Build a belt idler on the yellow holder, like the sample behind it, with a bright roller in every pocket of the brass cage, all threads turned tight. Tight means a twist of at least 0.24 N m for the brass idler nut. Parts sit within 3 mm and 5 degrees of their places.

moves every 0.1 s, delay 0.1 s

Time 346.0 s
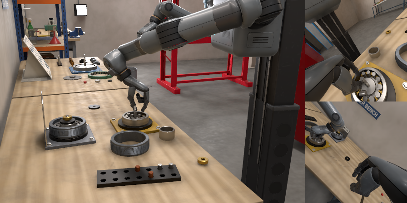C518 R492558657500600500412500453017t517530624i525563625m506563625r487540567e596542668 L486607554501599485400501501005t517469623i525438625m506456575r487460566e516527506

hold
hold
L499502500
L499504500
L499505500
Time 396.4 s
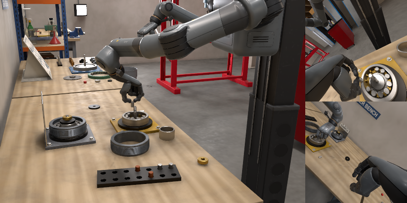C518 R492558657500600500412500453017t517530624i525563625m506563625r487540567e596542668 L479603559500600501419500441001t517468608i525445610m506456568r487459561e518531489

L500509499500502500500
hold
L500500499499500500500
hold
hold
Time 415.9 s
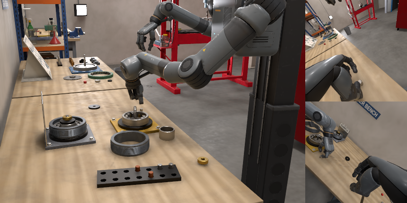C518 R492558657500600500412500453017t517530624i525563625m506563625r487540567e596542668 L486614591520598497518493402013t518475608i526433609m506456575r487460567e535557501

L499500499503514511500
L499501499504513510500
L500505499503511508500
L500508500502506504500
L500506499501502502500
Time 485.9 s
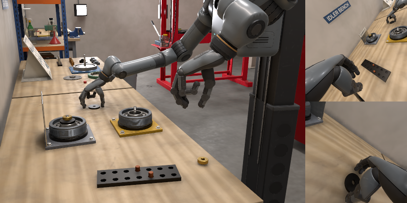C518 R427620610500600500400499492071t517503624i527590625m506590624r487540567e536560642 L525560429500600500598500480022t517473623i525434625m506434625r487460566e614460449

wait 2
Rt500501500i500499500m500498500
R500501501500500499500t500504500i500496500m500495500
hold
Rt500504500i500496500m500495500
R501501500t500504500i500496500m500495500
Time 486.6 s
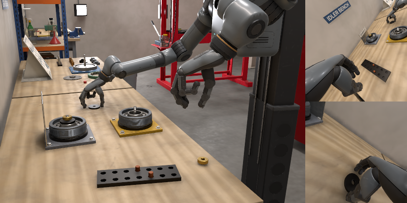C518 R427620610500600500400500491065t517506624i527587625m506587625r487540567e536560642 L525560429500600500598500480022t517473623i525434625m506434625r487460566e614460449

Rt500504500i500496500m500495500
Rt500498500i500496500m500495500
Rt500497500i500495500m500495500
Rm500495500
Ri500495500m500495500
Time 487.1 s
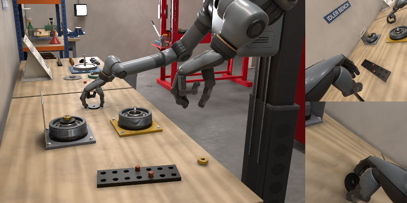C518 R427620610500600500400500491059t517507624i527582625m506581625r487540567e536560642 L525560429500600500598500480022t517473623i525434625m506434625r487460566e614460449

Ri500495500m500495500
Ri500495500m500495500
Ri499494500m500500499
Rm500501500
Ri499494500m500502500
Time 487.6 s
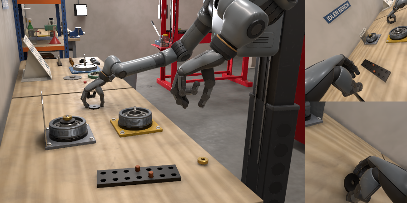C518 R427620610500600500400500491054t517505624i526577625m506575625r487540567e536560642 L525560429500600500598500480022t517473623i525434625m506434625r487460566e614460449

Rt500501500i500498500
Rt501515499i499492498m500493498r500500499
Rt502531496i499485496m500486496r500500497
Rt503543491i498478494m500481494
Rt503536493i498481495m500486496r500500497
Rt503531494i499483497m500485496r500500497
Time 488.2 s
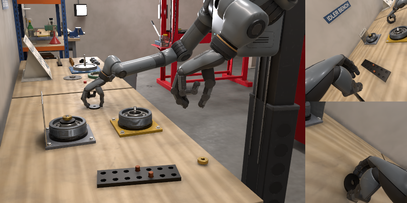C518 R427620610500600500400500492047t516510624i526574624m506572623r487540565e536560643 L525559429500600500598500480022t517473623i525434625m506434625r487460566e614460449

Rt503527493i499486496r500500497
Rt503529493i499485496m500485495r500500497
hold
Rt504531491i499485495m500485494r500501498
hold
Rt504533490i499484495m500484494r500501498
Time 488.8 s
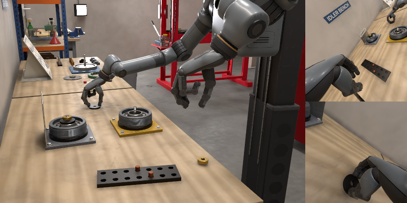C518 R427619610499600500400499492036t516516623i525567624m506569624r487541559e536560643 L525560429500600500598500480022t517473623i525434625m506434625r487460566e614460448

hold
Rt504535490i499483495r500501498
Rt504536489m500483493
hold
Rt504537488i499482494
R501504500
R501501500
R500495500
R500488500
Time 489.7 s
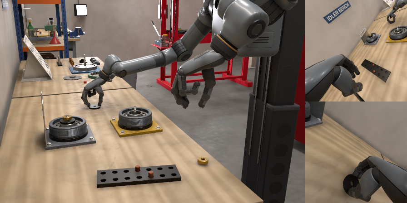C518 R427619610500600500400500492036t515517623i525568624m506570624r486542557e536560643 L525560429500600500598500480022t517473623i525434625m506434625r487460566e614460449

R500479499t505533491i499484495m500484494
R502474497t504527494i499487496m500487495r500501499
R505471494
R508469490t504531492i499485495m500485494
R512469486t505535489i499483494m500483493
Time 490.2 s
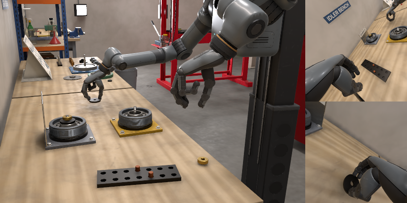C518 R428608609500600500400500491036t515517624i525568624m506570624r486543556e537558646 L525559429500600500598500480022t517473623i525434625m506434625r487460566e614460449

R515471482t505537489i499482494m500482493
R519474477
R522477474
R526480469
R530483465
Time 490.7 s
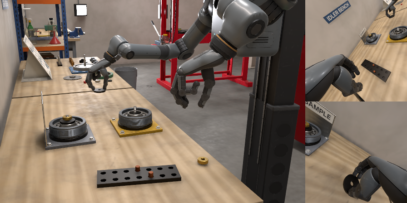C518 R437594599500600500400500491036t515516624i525567624m506570624r486543556e539558647 L525559429500600500598500480022t517473623i525434625m506434625r487460566e614460449

R533486462
R535489460e504508491
R536493458e503509489
R535496458e503510486
R535499460e503510484
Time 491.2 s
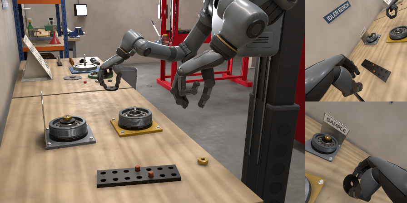C518 R455587579500600500400500492036t515516624i525567624m506570624r486543556e542563643 L525560429500600500598500480022t517473623i525434625m506434625r487460566e614460449

R534501461e503510483
R530503465e503510483
R527504468e502509484
R523506473
R520507477
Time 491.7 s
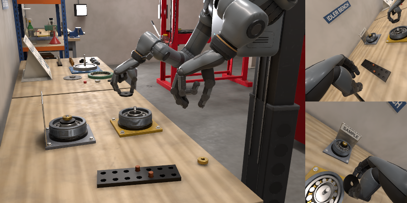C518 R472588559500600500400500492036t515516624i525567624m506570624r486543556e544568634 L525560429500600500598500480022t517473623i525434625m506434625r487460566e614460449

R517508481
R514509485
R509510490
R505510495
R502509498
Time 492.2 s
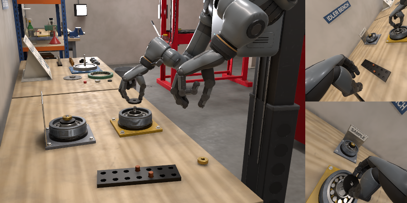C518 R480593550500600500400500492036t515516624i525567624m506570624r486543556e546571629 L525560429500600500598500480022t517473623i525434625m506434625r487460566e615460449

R501507500
R500504500
hold
hold
hold
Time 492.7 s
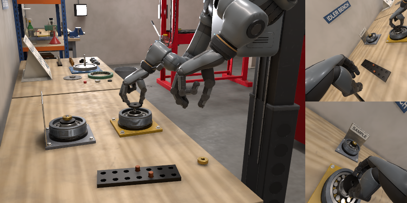C518 R481596550500600500400500492036t515516624i525567624m506570624r486543556e547571629 L525559429500600500598500480022t517473623i525434625m506434625r487460566e615460449

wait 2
R500498500
R500497500
R500498500
R500500500
R500501500
R501502500
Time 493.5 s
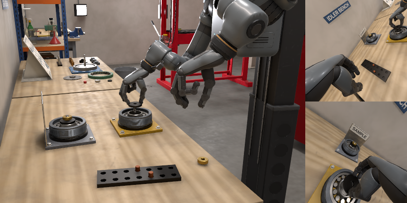C518 R480596549500600500400500492036t515516624i525567624m506570624r486543556e547571629 L525560429500600500598500480022t517473623i525434625m506434625r487460566e615460449

hold
R500501501
R500502501
hold
R500503500
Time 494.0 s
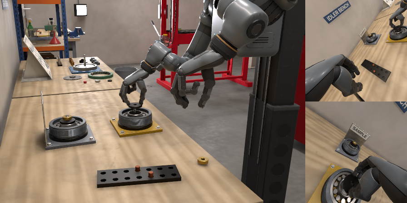C518 R481597550500600500400500492036t514516624i525567624m506570624r486543556e547571629 L525560429500600500598500480022t517473623i525434625m506434625r487460566e615460449

R500505500
R501507500
R501505500
R501505500
R501505500
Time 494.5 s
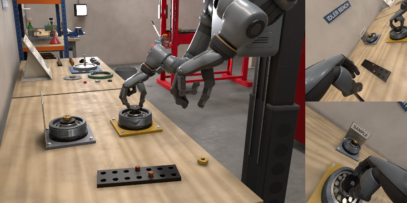C518 R480599550500600500400500492036t514517624i525568624m506570625r486543556e548571630 L525560429500600500598500480022t517473623i525434625m506434625r487460566e614460449

R501505500
R501505500
R501506499
R501505499
R501503500
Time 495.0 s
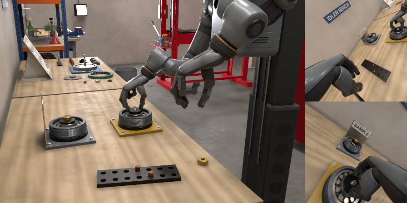C518 R480602550500600500400500492036t514517624i525568624m506570625r486543556e549572630 L525560429500600500598500480022t517473623i525434625m506434625r487460566e614460449

R501499500
hold
hold
hold
hold
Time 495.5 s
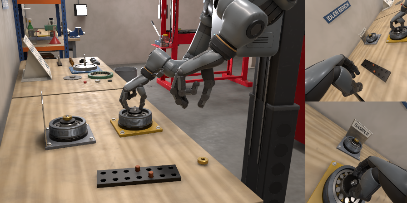C518 R480603550500600500400500492036t514517624i525568624m506570625r486543556e549572630 L525560429500600500598500480022t517473623i525434625m506434625r487460566e614460449

hold
Rt506535490i499483494m500483492r500499501
Rt504522496i500494498m500493497r500498504
Rt503500500i501512501m500510500r500498507
Rt503487500i502521500m500519500r500500507
Rt503483500i502522500m500520500r500499506
R499501500t501487500i501512500m500512500r500499505
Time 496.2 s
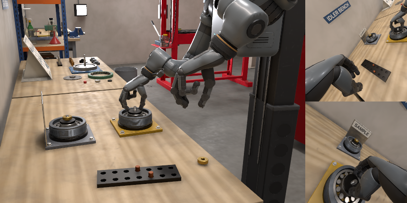C518 R481602550500600500400500492046t516516624i526578625m506579625r487541562e549572630 L525559429500600500598500480022t517473623i525434625m506434625r487460566e615460449

Rm500503500r500499503
hold
hold
hold
R500492500
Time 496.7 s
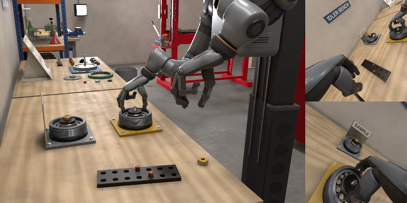C518 R481603549500600500400500492071t517503624i528590625m506590625r487540567e549572630 L525560429500600500598500480022t517473623i525434625m506434625r487460566e615460449

R500482500
R499471500
R499462500
R500454500
R500451500e481496488
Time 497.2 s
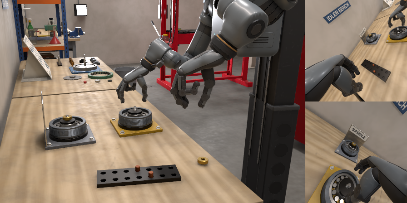C518 R480591550500600500400500492071t517503624i528590625m506590625r487540567e546571628 L525560429500600500598500480022t517473623i525434625m506434625r487460566e614460449

R499459500e482495489
R499471500e487496491
R500485500e493498495
hold
hold
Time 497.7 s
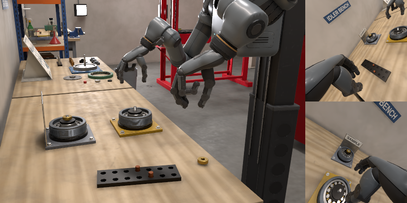C518 R480573550500600500400500491071t517503624i528590625m506590625r487540567e539570623 L525560429500600500598500480022t517473623i525434625m506434625r487460566e614460449

hold
R499501501
R498502504500500499500
R496505510500500497500
R494508518499499495500
R493512527499499493500e513502513
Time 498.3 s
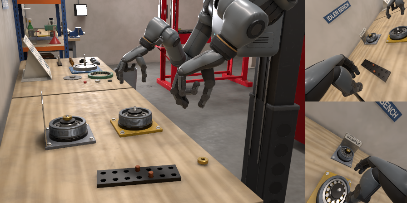C518 R480574551502600500400502491071t517503624i528590625m506590625r487540567e540570624 L525560429500600500598500480022t517473623i525434625m506434625r487460566e615460449

R492514535499499492500e516503515
R491516541498498491500e519502519
R492516548497497491500e522500522
R494514555496497492500e525498525
R497513562496497494500e528496528
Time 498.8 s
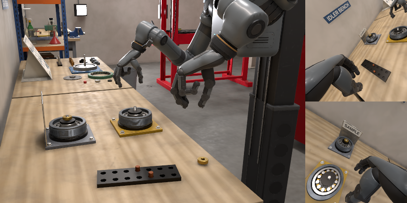C518 R476581570517598497402517487071t517503624i528590625m506590625r487540567e549570633 L525559429500600500598500480022t517473623i525434625m506434625r487460566e615460449

R500509566495497496500e531494528
R502505568495497497500e532491528
R505499569496496500500e533487528
R508493569496495503500e534484528
R511487568497495504500e534482527
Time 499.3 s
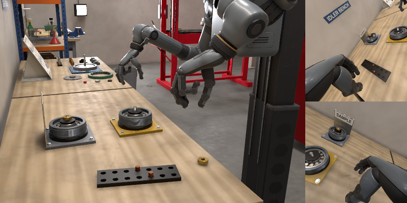C518 R476585605525596490405522479071t517503624i528590625m506590625r487540567e565566648 L525559429500600500598500480022t517473623i525434625m506434625r487460566e615460449

R514482564499495506500e532480524
R516477560500494507500e532478522
R517474553502493508500e529477520
R516473546503493508500e526477517
R516472539503493507500e523478514
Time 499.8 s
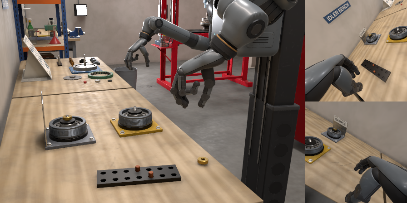C518 R484575638514598490406510467071t517503624i528590625m506590625r487540567e583555661 L525559429500600500598500480022t517473623i525434625m506434625r487460566e614460449

R515473533504493506500e520478512
R513475525504494506500e516480510
R510478519504494505500e514483508
R508482514503495504500e510487506
R506487509502497503500e507491503
